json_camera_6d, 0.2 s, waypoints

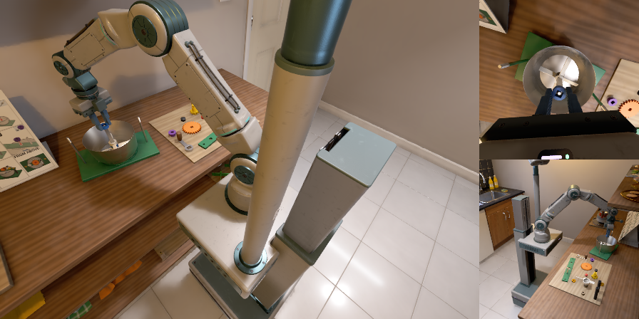R -497 -129 782, -7 67 74, 43 -65 63, 27. Base. Camera 678, 6 -67 -74
{"arm": {"position": [-0.497, -0.129, 0.782], "rotation": [-0.902, -0.357, 0.243, 0.427, -0.650, 0.629], "gripper": 0.027}, "base": [0.000, 0.000, 0.000]}

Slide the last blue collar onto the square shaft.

{"arm": {"position": [-0.498, -0.116, 0.796], "rotation": [-0.902, -0.357, 0.243, 0.427, -0.650, 0.629], "gripper": 0.000}, "base": [0.000, 0.000, 0.000]}
